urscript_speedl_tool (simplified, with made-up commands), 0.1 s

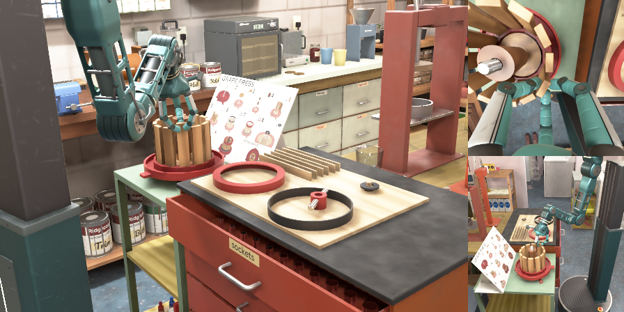R -161 379 1417, 13 99 6, 12 5 -99, 12, tips 0 -17 153, 11 6 150, -11 6 150. Base. Camera 481, -1 32 95, 100 4 0

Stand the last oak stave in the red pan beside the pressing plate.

speedl(in_tool([0.000, 0.002, 0.025, 0.00, 0.00, 0.00]), a=5)
rq_move(255)
set_thumb([0.000, 0.000, 0.000])
set_index([0.000, 0.000, 0.000])
set_middle([0.000, 0.000, 0.000])
set_base([0.000, 0.000, 0.00])
